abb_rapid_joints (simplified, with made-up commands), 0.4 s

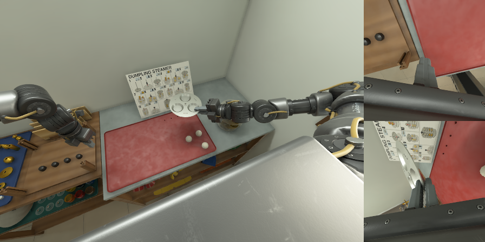R joints 55 73 -95 128 6 -22 -24, 488 -262 239, 70 55 -46, -37 -28 -89, 7. L joints 96 34 -116 100 -67 1 -55, 521 267 187, 0 0 -100, -50 -87 0, 0. Torso joints 859. Base. Head -22 54. Camera 118 -27 745, 54 -22 -81, -37 -93 0
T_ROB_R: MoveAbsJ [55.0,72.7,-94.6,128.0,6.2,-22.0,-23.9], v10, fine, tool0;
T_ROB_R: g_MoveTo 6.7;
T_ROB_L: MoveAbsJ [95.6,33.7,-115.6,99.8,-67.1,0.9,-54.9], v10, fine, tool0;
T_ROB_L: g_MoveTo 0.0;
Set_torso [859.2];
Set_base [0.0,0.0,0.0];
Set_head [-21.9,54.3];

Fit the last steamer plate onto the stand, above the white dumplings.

T_ROB_R: MoveAbsJ [45.3,84.8,-95.5,132.1,22.9,-26.1,-26.2], v300, fine, tool0;
T_ROB_R: g_MoveTo 0.0;
T_ROB_L: MoveAbsJ [95.5,33.7,-115.6,99.8,-67.1,0.8,-54.9], v10, fine, tool0;
T_ROB_L: g_MoveTo 0.5;
Set_base [-0.2,-0.1,0.0];
Set_head [-22.0,54.3];
